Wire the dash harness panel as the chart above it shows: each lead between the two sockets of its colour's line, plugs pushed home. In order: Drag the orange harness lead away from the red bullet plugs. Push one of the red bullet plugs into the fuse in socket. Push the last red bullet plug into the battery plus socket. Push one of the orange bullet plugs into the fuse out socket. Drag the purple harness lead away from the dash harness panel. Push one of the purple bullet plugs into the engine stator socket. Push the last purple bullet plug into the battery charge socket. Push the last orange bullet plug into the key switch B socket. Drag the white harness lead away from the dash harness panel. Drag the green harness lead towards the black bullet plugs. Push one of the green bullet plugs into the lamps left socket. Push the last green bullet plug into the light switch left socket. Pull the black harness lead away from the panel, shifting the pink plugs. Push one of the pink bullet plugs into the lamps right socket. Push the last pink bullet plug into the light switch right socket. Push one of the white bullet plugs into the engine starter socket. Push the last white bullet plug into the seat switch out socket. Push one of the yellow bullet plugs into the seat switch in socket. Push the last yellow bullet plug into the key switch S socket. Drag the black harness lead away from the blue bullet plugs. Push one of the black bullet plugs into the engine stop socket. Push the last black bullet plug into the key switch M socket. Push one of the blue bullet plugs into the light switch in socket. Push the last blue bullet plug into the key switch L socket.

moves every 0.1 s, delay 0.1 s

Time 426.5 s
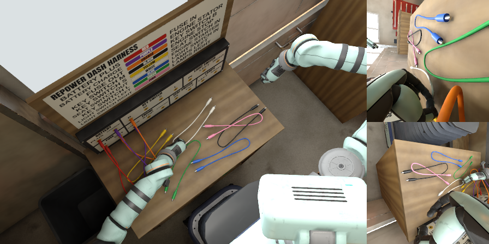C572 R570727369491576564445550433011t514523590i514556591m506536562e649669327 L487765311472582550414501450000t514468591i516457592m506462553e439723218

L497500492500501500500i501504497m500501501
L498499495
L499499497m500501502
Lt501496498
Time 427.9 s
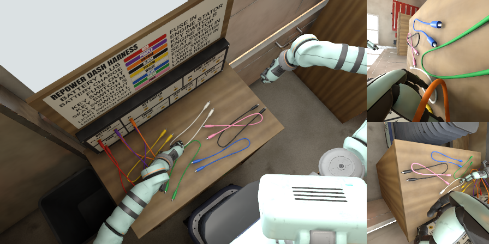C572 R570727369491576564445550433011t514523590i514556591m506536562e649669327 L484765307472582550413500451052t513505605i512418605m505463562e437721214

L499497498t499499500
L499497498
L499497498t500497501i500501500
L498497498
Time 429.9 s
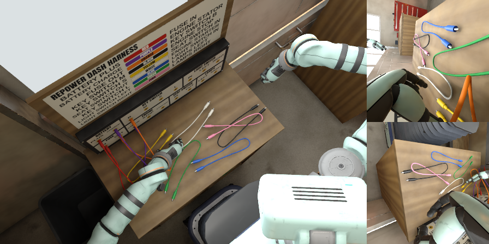C572 R570727369491576564445550433011t514523590i514556591m506536562e649669327 L483755307472582550413500451052t513505605i512417605m505463563e435715214

L500491499
hold
hold
hold
R497499496499501500500 L500494497t500497499i500506496
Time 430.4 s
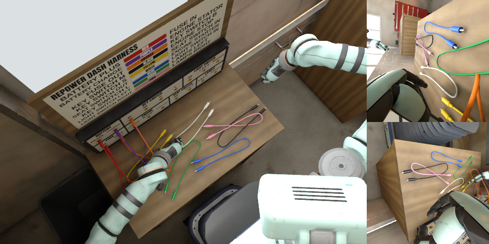C572 R570727369491576564445550433011t514523590i514556591m506536562e649669327 L483753307472582550413500451052t513505605i512417605m505463563e434713215

R493500492498502500500 L500489494t500493495i500512489
R487504486496504501500 L497485486499500499500t500489488i500512486
R480508479494506501500 L493483475498500498500t500489487i501509490
R471512472492509502500 L487484464496501499500t500490490i501509496
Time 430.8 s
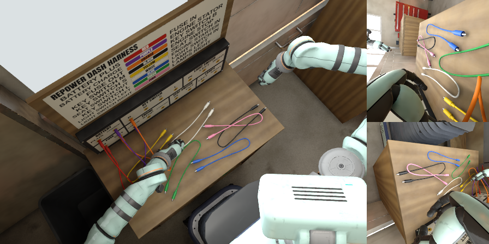C572 R566728366493579561443547433011t514523590i514556591m506536562e647670329 L483749304473583549413501451038t513497601i513429596m505463563e433709212

R465516467491510503500 L482486456494504499500t501490495i501510499
R463518464490511503500 L477489456494506500500t501490498i501511500
R463518463489511504500 L475490461494507502500t501490499i500506499
R463517464489510505500 L473491466494508504500t500495500i500501500
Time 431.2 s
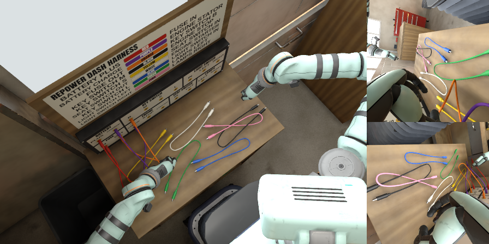C572 R552736352499586551432537437011t514523590i514556591m506536562e638675337 L475743287475586545411498455021t514485591i514440592m505463563e430695195

R463517464489510505500e466516518 L471491469494509505500t500501499i501502498m500500499
R463518464489510505500e464516516 L469491470495511506500t500505500i500502500m501500500
R462518464490510505500 L465490472495512508500t500499500m501500500
R463517464490510506500 L461489474495512510500m500500501
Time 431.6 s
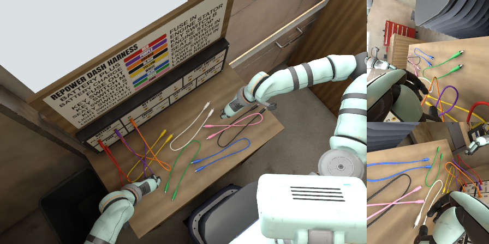C572 R538743338500592538421524443011t514523590i514556591m506536562e623682345 L465740274475587542407489466015t514481590i514443591m505463562e434683180

R464518463490510506500 L458490476496513512500t500496500m499500500
R465519465490509506500 L456489482497513513500t500500499i500501500
R467520469491508506500 L457489487498512513500t501497499i501504499m500500499
R476523477494506505500 L462491491499509512500t501500500i500501500m501500500
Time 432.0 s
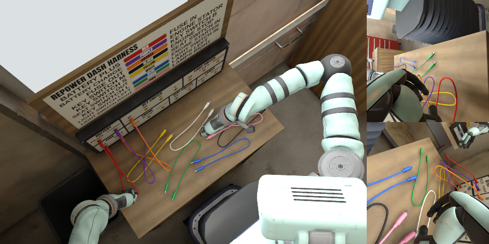C572 R519753320497598522411508454011t514523590i514556591m506536562e606693349 L444736263468585543405471488013t514479591i514444592m505463562e437676173

R486524486497504504500 L470492494500506509500t500497500i500502499m500500499
R495519493 L481493495500504506500t500499500i499498500m500500501
R500513498 L490495495t500499500
R501511500500500501500 L496497497m500500501
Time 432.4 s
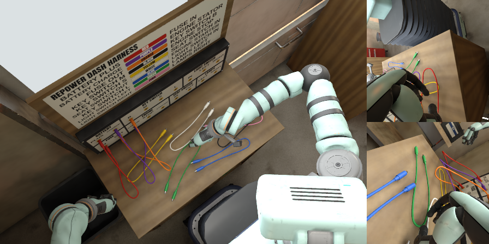C572 R511763312494599516408501460011t514523590i514556591m506536562e599705348 L430733260463580546409459498010t514477590i515446591m505464562e438674172

R501510500 L500498499
R501508500
R501505500
R502502500
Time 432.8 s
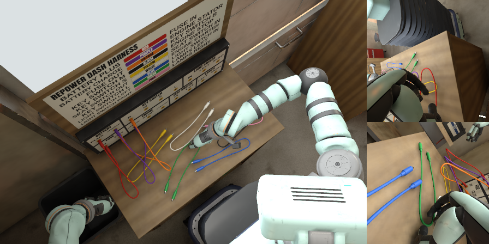C572 R511768312493599516408500460011t514523590i514556591m506536562e599709347 L429732260462580546409458498011t514477590i514444591m505464563e439674171

Rt500500501
Ri500500501
hold
hold
